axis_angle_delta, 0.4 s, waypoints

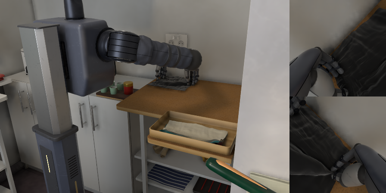R 729 -128 876, 2 0 -100, 95 32 2, 0, tips 14 39 125, 22 52 126, 4 52 126, -12 47 122, -28 49 109. L 728 63 883, 1 0 -100, -100 8 -1, 32, tips 12 -10 124, 21 -56 125, 4 -57 125, -12 -58 122, -28 -59 109. Base. Camera -648 -871 1421, 73 57 -37, 61 -80 -3

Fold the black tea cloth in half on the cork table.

right position: 0.1 0.0 -0.1; thumb: 0.3 2.0 -0.8; index: -0.1 -1.1 -0.5; middle: 0.0 -0.6 -0.3; ring: 0.0 0.0 0.0; little: 0.0 0.0 0.0
left position: 0.1 -0.1 -0.5; rotation: 0.28 0.88 -0.39 0.1; thumb: 0.0 0.0 0.0; index: 0.0 0.0 0.0; middle: 0.0 0.0 0.0; ring: 0.0 0.0 0.0; little: 0.0 0.0 0.0
base: 0.0 0.0 0.0
